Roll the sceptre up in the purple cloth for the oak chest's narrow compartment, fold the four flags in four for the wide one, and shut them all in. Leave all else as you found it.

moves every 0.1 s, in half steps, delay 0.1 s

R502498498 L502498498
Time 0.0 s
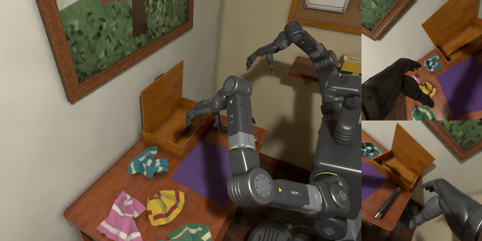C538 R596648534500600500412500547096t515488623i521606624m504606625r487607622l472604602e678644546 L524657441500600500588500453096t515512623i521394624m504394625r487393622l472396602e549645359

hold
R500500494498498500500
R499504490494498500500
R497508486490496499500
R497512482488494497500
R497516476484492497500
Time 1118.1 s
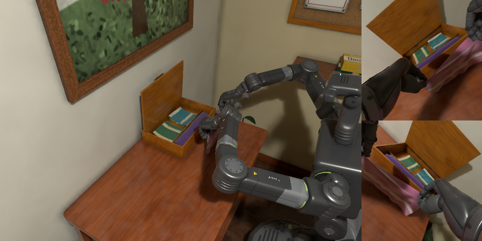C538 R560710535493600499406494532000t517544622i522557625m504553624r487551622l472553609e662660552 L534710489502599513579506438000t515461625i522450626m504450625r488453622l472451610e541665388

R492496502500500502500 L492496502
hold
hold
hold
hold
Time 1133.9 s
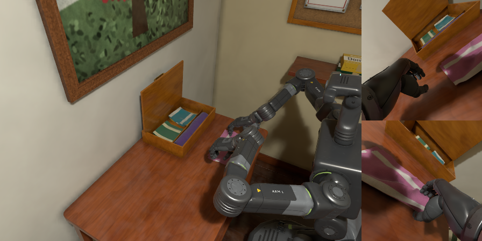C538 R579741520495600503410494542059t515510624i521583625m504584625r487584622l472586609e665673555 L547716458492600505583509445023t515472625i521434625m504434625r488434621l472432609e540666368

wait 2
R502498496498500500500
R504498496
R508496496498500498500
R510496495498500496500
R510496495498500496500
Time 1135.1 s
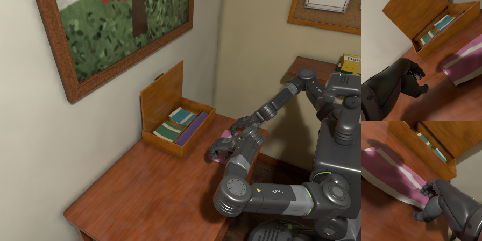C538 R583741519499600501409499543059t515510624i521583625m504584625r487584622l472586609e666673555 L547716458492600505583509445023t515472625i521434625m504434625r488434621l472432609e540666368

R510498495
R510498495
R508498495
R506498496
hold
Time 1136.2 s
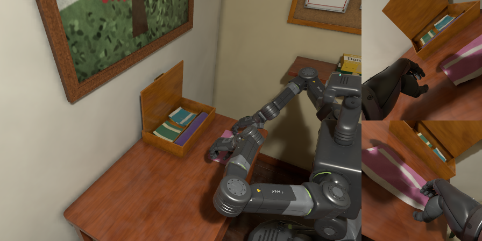C538 R585740518499600501410499543059t515510624i521583625m504584625r487584622l472586609e668672555 L547716458492600505583509445023t515472625i521434625m504434625r488434621l472432609e540666368

R496476502500504498500
R494478506498508498500
R491482509496516496500
R489488511496524494500
R489490511498522494500
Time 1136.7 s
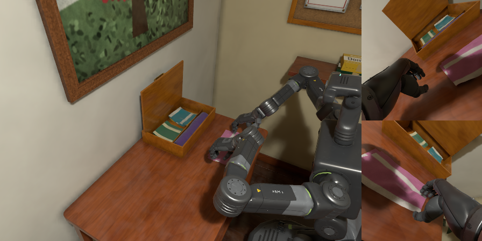C538 R584735519502600499414502550059t515510624i521583625m504584625r487584622l472586609e667670555 L547716458492600505583509445023t515472625i521434625m504434625r488434621l472432609e540666368

R492494507498516496500
R498494504498510498500
hold
hold
R500498498
hold
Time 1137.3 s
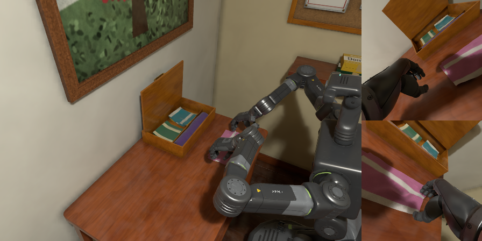C538 R582734521504600497419505559059t515510624i521583625m504584625r487584622l472586609e663668554 L547716458492600505583509445023t515472625i521434625m504434625r488434621l472432609e540666368

hold
hold
R500500498
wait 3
R500500500
R500502500e496494498
R498506500
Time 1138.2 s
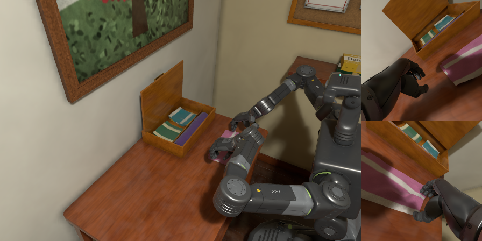C538 R582734521504600497419505559059t515510624i521583625m504584625r487584622l472586609e663669554 L547716458492600505583509445023t515472625i521434625m504434625r488434621l472432609e540666368

R496508500
R494510502
R494510502 L500498498
R496510502
R496510500
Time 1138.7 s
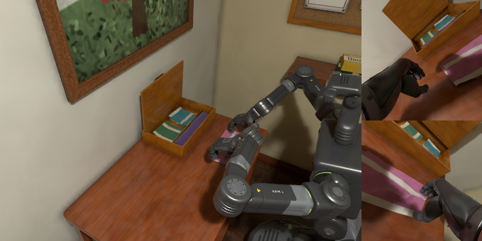C538 R580737522504600497419505559059t515510624i521583625m504584625r487584622l472586609e661669554 L547716458492600505583509445023t515472625i521434625m504434625r488434621l472432609e540666368

R496510500
R498510500
R500510500
R500506498
hold
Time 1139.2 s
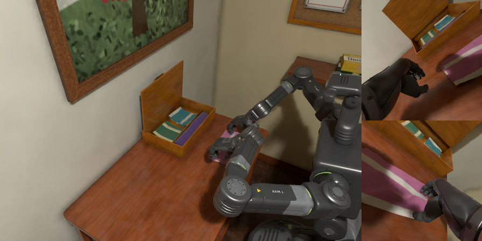C538 R579741522504600497419505559059t515510624i521583625m504584625r487584622l472586609e660670554 L547716458492600505583509445023t515472625i521434625m504434625r488434621l472432609e540666368

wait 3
R500498500500498500500
R498498502
R496498504500496500500
R492498502500494500500
R492498502500494500500
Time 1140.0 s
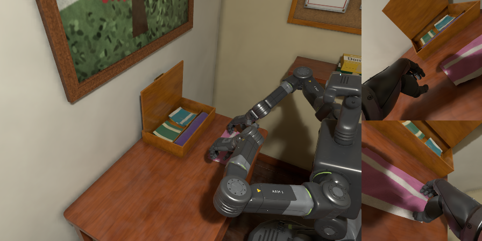C538 R579741523504600497418505557059t515510624i521583625m504584625r487584622l472586609e660671554 L547716458492600505583509445023t515472625i521434625m504434625r488434621l472432609e540666368

R492498504502494500500
R492496504502496500500
R492496504500496500500
R492498504500494500500
R494498504500494500500
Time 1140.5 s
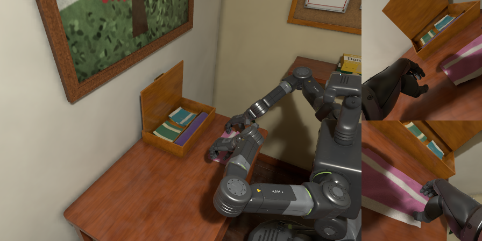C538 R576741524505600497416505553059t515510624i521583625m504584625r487584622l472586609e660671554 L547716458492600505583509445023t515472625i521434625m504434625r488434621l472432609e540666368

R494498504500494500500
R492498504
R492498504500496500500
R492496502500494500500
R494496502
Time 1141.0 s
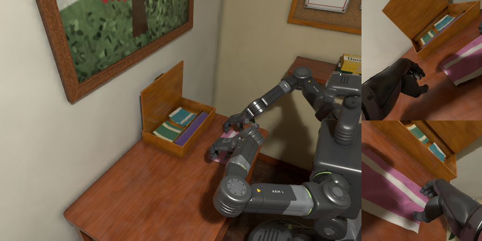C538 R574741525505600498413506549059t515510624i521583625m504584625r487584622l472586609e659671554 L547716458492600505583509445023t515472625i521434625m504434625r488434621l472432609e540666368

R496498500500496502500
hold
hold
hold
R502492498
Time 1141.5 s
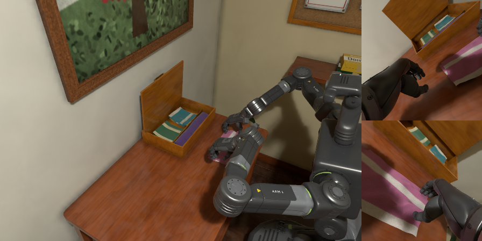C538 R573741526504600498412505547059t515510624i521583625m504584625r487584622l472586609e659671554 L547716458492600505583509445023t515472625i521434625m504434625r488434621l472432609e540666368

R504488498
R508484495500502500500
R513484491500504498500
R515488489500508498500e498488498
R517494487500510498500
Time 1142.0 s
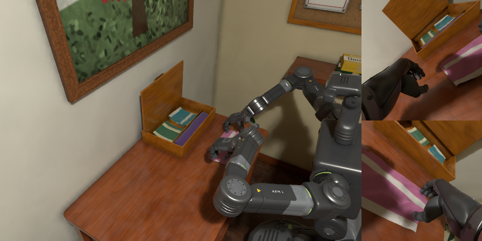C538 R575738525505600497413506548059t515510624i521583625m504584625r487584622l472586609e660670554 L547716458492600505583509445023t515472625i521434625m504434625r488434621l472432609e540666368

R521498485500510498500
R521496485500508500500
R517496489500506500500
R513498491500506498500
hold
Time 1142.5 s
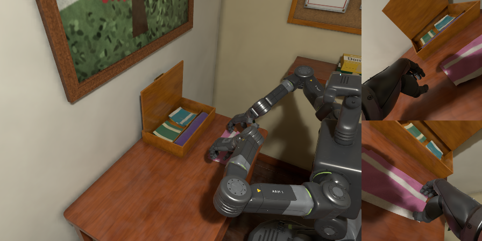C538 R579738522506600497417506555059t515510624i521583625m504584625r487584622l472586609e661669554 L547716458492600505583509445023t515472625i521434625m504434625r488434621l472432609e540666368

hold
hold
R502500498
R502502498
R502506498
R502508498
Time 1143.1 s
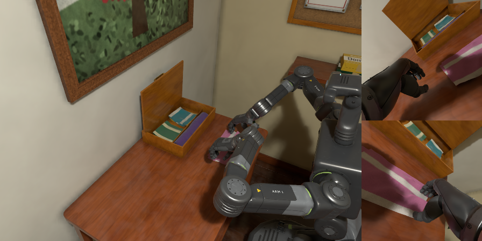C538 R580738521506600497417507556059t515510624i521583625m504584625r487584622l472586609e660669554 L547716458492600505583509445023t515472625i521434625m504434625r488434621l472432609e540666368

R504510496
R504510496
R502508498
R502504498
hold
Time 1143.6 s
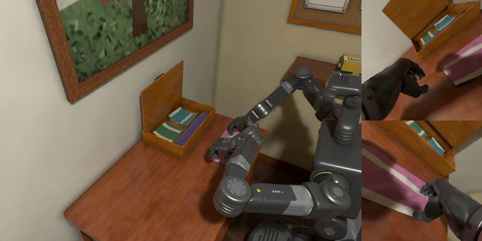C538 R580741521506600497417507556059t515510624i521583625m504583625r487584622l472586609e660671554 L547716458492600505583509445023t515472625i521434625m504434625r488434621l472432609e540666368

hold
hold
R500502500498498500500
hold
R498502500500498500500
R494502502500496498500i501501500
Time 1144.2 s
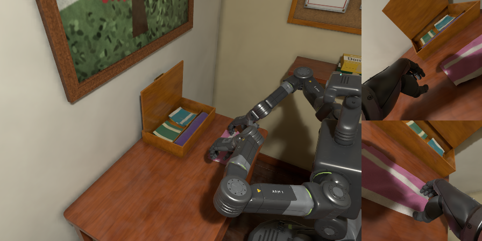C538 R580741521505600496417507555058t515510624i521583625m504583625r487584622l472586609e661671554 L547716458492600505583509445023t515472625i521434625m504434625r488434621l472432609e540666368

R492502504
R494502504500496500500
R494502502500496500500m500502500
R494502504m500502501
R494500502498498498500i500503500m500503501
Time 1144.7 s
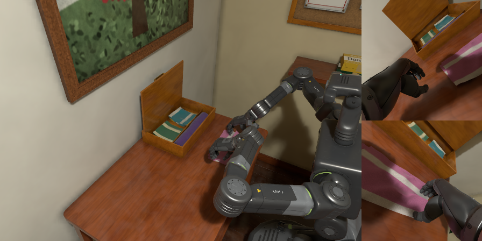C538 R578741522505600497415506553057t515510624i521582625m504582625r487584622l472586609e660671554 L547716458492600505583509445023t515472625i521434625m504434625r488434621l472432609e540666368

hold
R500502500500498500500i500503501
hold
hold
R502502498i500501500
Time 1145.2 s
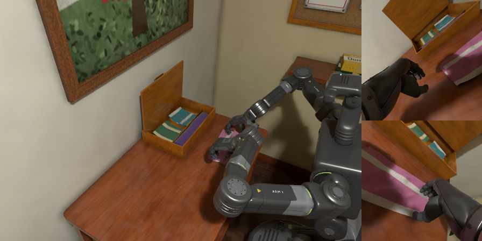C538 R577741523505600497414506551059t515510624i521584626m504583625r487584622l472586609e660671554 L547716458492600505583509445023t515472625i521434625m504434625r488434621l472432609e540666368

hold
R502504498502500504500
R504504498507500510500e504502500
R506504496509500515500i500500499m499502500
R504504496507500514500
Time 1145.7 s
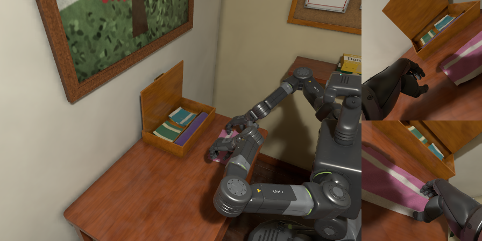C538 R577742523500600501414500551059t515510624i521585626m504584626r487584622l472586609e661671554 L547716458492600505583509445023t515472625i521434625m504434625r488434621l472432609e540666368

R502502498505500508500
Ri500499500m500499500
hold
R502504500t501501501m501498500
Rt501498501i500503500m501502500r500503500l500502500
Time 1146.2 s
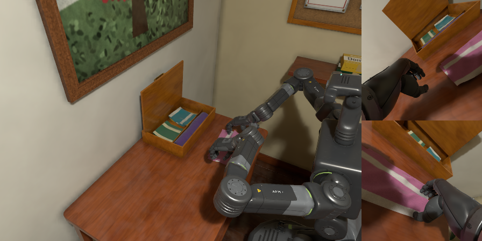C538 R577741523495600503414494551059t514510624i521583625m504584626r487584622l472586609e662672555 L547716458492600505583509445023t515472625i521434625m504434625r488434621l472432609e540666368

R502504500t501491501i500509501m500508500r500509500l500507499
R500504500t501483500i500514500m500513500r500514500l500511497
R498504502t501476497i500513501m500516500r500517500l500513495
R498506502500500500500t501477495m500512500
R498504502t501484494i500506499
R496502502t501492496
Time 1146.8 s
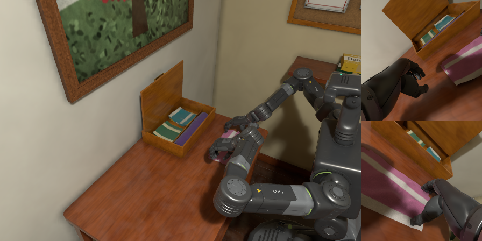C538 R576742523496600503414495551096t515489623i521600626m504601626r487602622l472600604e661672555 L547716458492600505583509445023t515472625i521434625m504434625r488434621l472432609e540666368

R496498502t501499499
R494496502500500500500t501505503
R494496502t500509505
R494498502t499509504
R496498502
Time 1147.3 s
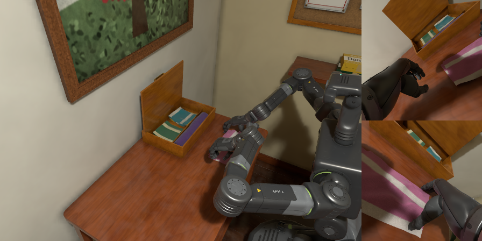C538 R575742524496600503414495552096t516484621i521599626m504603626r487604622l472602604e660672554 L547716458492600505583509445023t515472625i521434625m504434625r488434621l472432609e540666368

R496500502500500500500t499507502
R494500504t499506502
R494500504t499506502
hold
R498502500500500500500
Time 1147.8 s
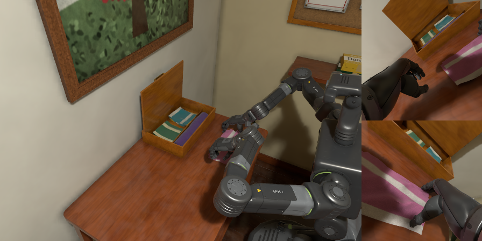C538 R573742525496600502414496551096t515490624i521599626m504603626r487604622l472602604e660672554 L547716458492600505583509445023t515472625i521434625m504434625r488434621l472432609e540666368

R500502500
Rt501504501
hold
hold
R502498500
R502494500t502503501
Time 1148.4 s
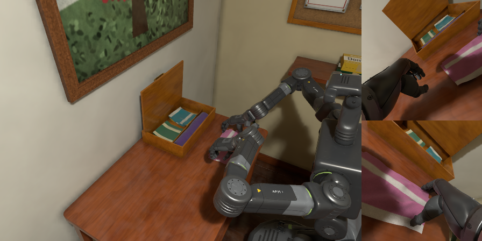C538 R573742525497600502414496551094t514491624i521599626m504603626r487604622l472602604e659672554 L547716458492600505583509445023t515472625i521434625m504434625r488434621l472432609e540666368

R500488500
R500484498
R502482498t500498500
R502482498t499497499
R502484498t499497499
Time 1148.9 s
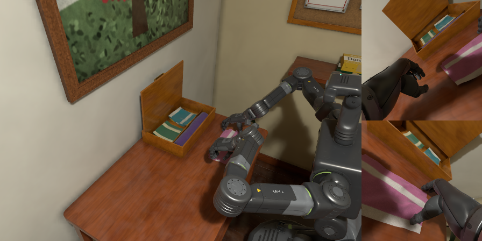C538 R573739526496600502414496552093t516493625i521599626m504603626r487604622l472602604e660671554 L547716458492600505583509445023t515472625i521434625m504434625r488434621l472432609e540666368

R500488498
hold
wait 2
R504496500500502500500t500507501i500500499m500495500r500495500l500496502
R508496500500506500500t500513501i500494499m500490500r500489500l500491504
R512496503500508500500t500513501m500489500r500488500e500492498
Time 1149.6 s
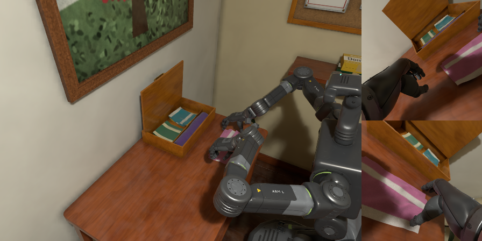C538 R573737526497600502415496552093t515492624i521598627m504602626r487603622l472601604e661670554 L547716458492600505583509445023t515472625i521434625m504434625r488434621l472432609e540666368

R514496505500510498500t500510499i500496498m500489499r500488500l500493503
R514494505500512498500t500507500i500494499m500490500r500495500l501493502
R514494505500512500500t500502500i500496500m500495500r500495500
R514494505500512500500t500502500i500495500m500497500r500497500
R516496505498512498500i500499500l500499500
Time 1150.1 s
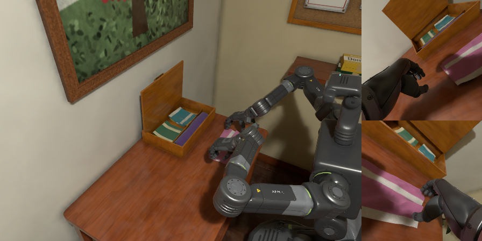C538 R576736527497600502420497560065t515508625i521588625m504586625r487588622l473588609e662669554 L547716458492600505583509445023t515472625i521434625m504434625r488434621l472432609e540666368

R514496505498512498500t500508500i500497500m500498500
R514496505500512498500t500499500i500499500m500499500
R514494503500512498500t500506500i500495500m500497500
R514494503500512500500t500497500i500499500m500501500
R512496503500510500500m500501500
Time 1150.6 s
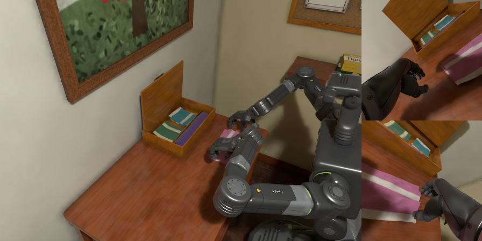C538 R580736529499600502427498568059t515511625i521585625m504584625r487586622l473587609e663669554 L547716458492600505583509445023t515472625i521434625m504434625r488434621l472432609e540666368

R510496503500506500500
hold
R502498498500502500500
hold
hold
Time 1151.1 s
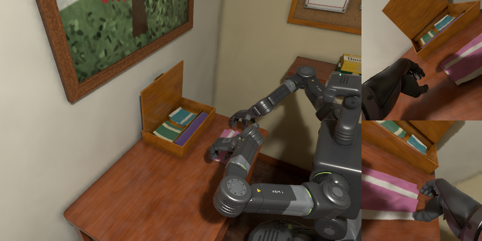C538 R582735529499600501431498572061t515509625i521585625m504585625r487586622l473587609e664669554 L547716458492600505583509445023t515472625i521434625m504434625r488434621l472432609e540666368

R500504500t500499500i500501500m500501500r500501500l500501500
R500512500
R500520498500500498500
R500524498
R500524498498500500500
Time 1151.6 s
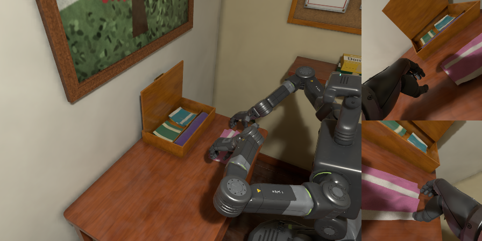C538 R581738530499600501431499572062t515508625i521585625m504586625r487586622l473588609e663671555 L547716458492600505583509445023t515472625i521434625m504434625r488434621l472432609e540666368

R502518500
R502508500
hold
hold
Rt500499499
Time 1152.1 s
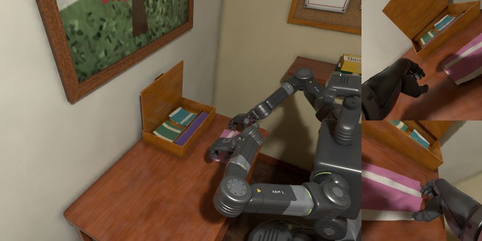C538 R581742530500600500431500572063t515508625i521585625m504586625r487586622l473588609e662672555 L547716458492600505583509445023t515472625i521434625m504434625r488434621l472432609e540666368

Rt500496499i500504500m500503500r500503500l500502500
R500502500502498500500t500489499i500509500m500509500r500509500l500507498
Rt500485500i500514500m500511500r500511500l500509497
R498500500502496500500t500485499i500513499m500511500l500507497
R496500502500494500500t500489499i500509499m500508500
R494500502500494500500m500505500
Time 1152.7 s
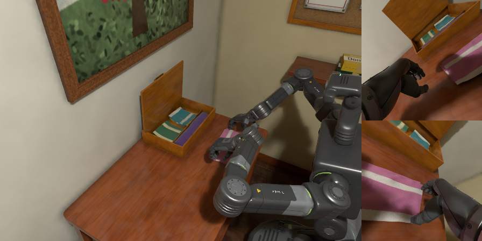C538 R581742530500600501430499571088t515494624i521598626m504596625r487597622l473596606e662672555 L547716458492600505583509445023t515472625i521434625m504434625r488434621l472432609e540667368

R496500502500494500500t500499500i500499500
R494500502500494500500t500509502i500495501m500499500r500496500l500498501
R494500502500494500500t500518503i500491502m500495500
R496500500t501524503i500489502m500493500e498494500
R498500500500498500500t501523502m500494500
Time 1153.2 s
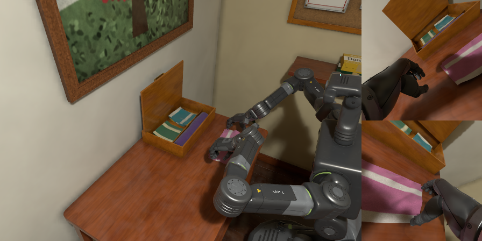C538 R579742531499600501426499567089t515494624i521598626m504598625r487595622l473595607e663673555 L547716458492600505583509445023t515472625i521434625m504434625r488434621l472432609e540666368

Rt501514500r500498500l500499501
Rt501504499i500499499r500497500l500498501
R502504500500500500500t500498499m500499500r500496500l500497501
Rm500498500r500495500l500496502
R502502500i500499499m500496500r500494500l500495501
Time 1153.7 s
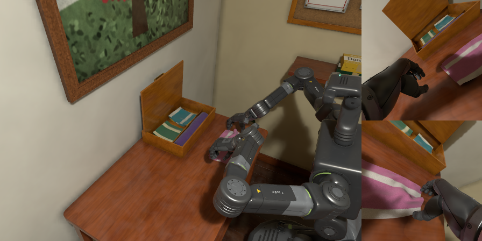C538 R579742531500600500425500566066t515510625i521590626m504592625r487591622l473593608e662672555 L547716458492600505583509445023t515472625i521434625m504434625r488434621l472432609e540667368

Rt500497499l500495501
Rr500496500l500497500
Rt500498499i500499500m500498500r500497500l499499499
Rt500499500i500498500m500497500r500496500l499500499
Rl499501498
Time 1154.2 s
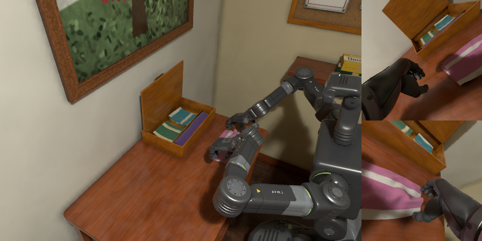C538 R578742531500600500425500566066t515508624i521589625m504589625r487584622l474583611e662672555 L547716458492600505583509445023t515472625i521434625m504434625r488434621l472432609e540667368

Rt500501500i500498500l499501498
Rm500498500r500499500
Rr500499500
Ri500498500m500498500
Rr500499500l500499500
Rr500499500
R502500498504500504500r500501500l500501500
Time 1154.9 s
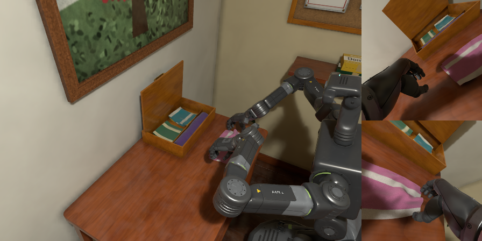C538 R578742531500600500425499566063t515508624i521586625m504585625r487581622l472582609e663672555 L547716458492600505583509445023t515472625i521434625m504434625r488434621l472432609e540667368

R502498498507500508500t500499500i500500501m500501500r500504500l500505500
R502496498509502511500i500501500m500502500r500507500l500506500
R502498498509502511500l501503500
R500500498508500506500
R502500498504500502500l500501500
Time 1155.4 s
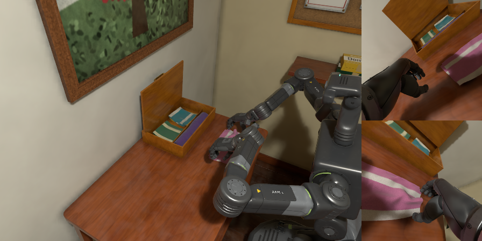C538 R578741531493600506426491567065t515506624i521586625m504586625r487586622l472588609e663673555 L547716458492600505583509445023t515472625i521434625m504434625r488434621l472432609e540667368

hold
hold
R502502498t501501501l500501500
R506502496502500502500
R508502495
R512502493502500502500
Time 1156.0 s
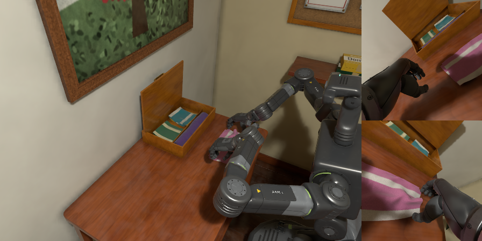C538 R578741531492599507426489566065t515507625i521587625m504587625r487587622l472590609e663673555 L547716458492600505583509445023t515472625i521434625m504434625r488434621l472432609e540667368

R512502493504500502500
R515502491t500497500
R515502491502500502500t499495500
R514502493502500502500
R514502493504500502500t499494499
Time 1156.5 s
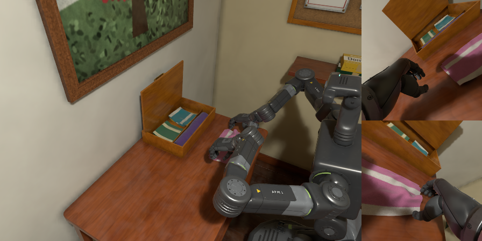C538 R581741530490599509426487566061t516511625i521587625m504587625r487587622l472589609e665674555 L547716458492600505583509445023t515472625i521434625m504434625r488434621l472432609e540667368

R514502493t499493499
R512502493502500502500t498493499
R508502495t498493499
Rt498494500
hold
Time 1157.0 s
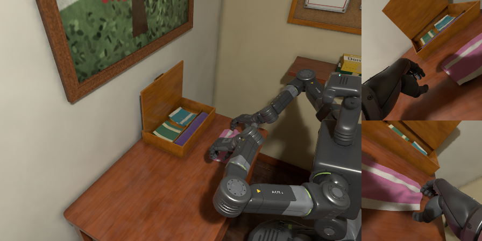C538 R583740528488599510426484566064t515508624i521587625m504587625r487587622l472589609e666674555 L547716458492600505583509445023t515472625i521434625m504434625r488434621l472432609e540667368

Rt499494500
hold
Rt499494500
R502498498
R498492498e494490498
R490486499
R482482501502500502500t500502500
R478488503t501504500
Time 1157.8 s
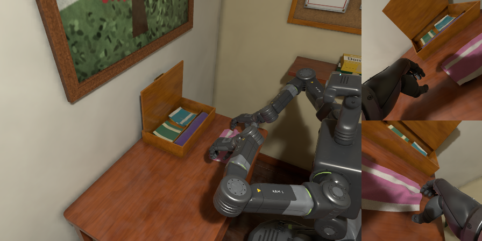C538 R582739528489599510426485566070t514502624i521587625m504587625r487587622l472589609e666673555 L547716458492600505583509445023t515472625i521434625m504434625r488434621l472432609e540666368

R474494504t501505500
R478500505
R486500503
R494498502
hold
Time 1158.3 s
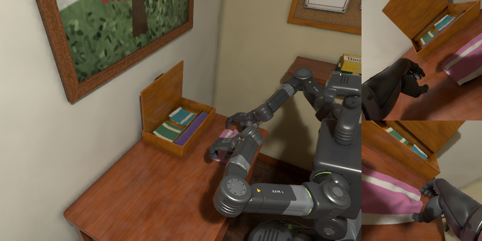C538 R577738530488599511426484566065t515506624i521587625m504587625r487587622l472589609e662672555 L547716458492600505583509445023t515472625i521434625m504434625r488434621l472432609e540666368

hold
R500500498
R500502498
R500506498
R502508498
